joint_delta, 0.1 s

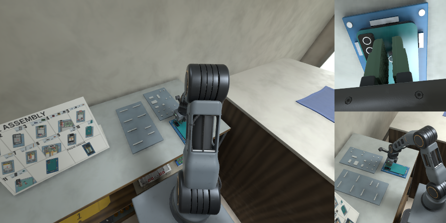R joints 31 28 118 15 24 -45, 440 -204 44, 21 0 -98, 0 -100 0, 10. Torso joints 513. Base. Head -29 47. Camera 10 128 691, 60 -33 -73, -48 -87 0

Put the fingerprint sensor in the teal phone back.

R500504499501498499498 B500500500
